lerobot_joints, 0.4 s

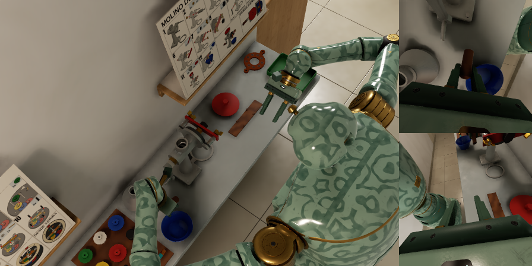R joints 39 76 -41 128 -82 64 -75, 369 -185 934, 0 79 -61, 100 0 0, 41. L joints 92 59 -95 109 -115 86 -68, 465 252 863, -3 -19 -98, -100 3 2, 25. Torso joints 270. Base. Camera -8 537 2315, 33 -34 -88, -79 -61 -7
{"right_j1.pos": 39.4, "right_j2.pos": 75.7, "right_j3.pos": -41.1, "right_j4.pos": 128.2, "right_j5.pos": -82.2, "right_j6.pos": 63.6, "right_j7.pos": -75.0, "right_grip.pos": 37, "left_j1.pos": 92.4, "left_j2.pos": 58.7, "left_j3.pos": -95.0, "left_j4.pos": 108.8, "left_j5.pos": -114.5, "left_j6.pos": 86.5, "left_j7.pos": -67.7, "left_grip.pos": 22, "t1.pos": 270.1, "forward.pos": 0.0, "left.pos": 0.0, "turn_left.pos": 0.0}

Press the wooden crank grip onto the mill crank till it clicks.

{"right_j1.pos": 39.5, "right_j2.pos": 75.6, "right_j3.pos": -41.1, "right_j4.pos": 128.2, "right_j5.pos": -82.2, "right_j6.pos": 63.7, "right_j7.pos": -74.9, "right_grip.pos": 37, "left_j1.pos": 84.6, "left_j2.pos": 62.3, "left_j3.pos": -88.0, "left_j4.pos": 96.5, "left_j5.pos": -94.5, "left_j6.pos": 77.3, "left_j7.pos": -86.4, "left_grip.pos": 0, "t1.pos": 270.1, "forward.pos": 0.0, "left.pos": 0.1, "turn_left.pos": 0.0}
